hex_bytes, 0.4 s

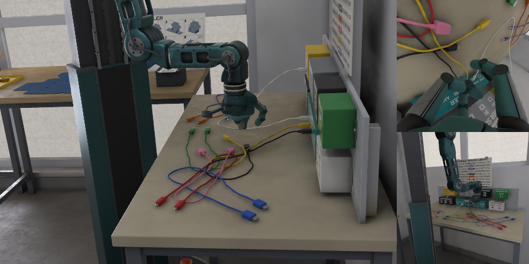R 110 473 1385, 26 76 59, 31 -65 70, 37, tips 0 30 107, 22 13 152, -22 13 152. Base. Camera 554, -2 33 94, 100 7 0

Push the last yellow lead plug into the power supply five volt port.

8607BF7C38029146B1BF8800800800800800800800800800800800800
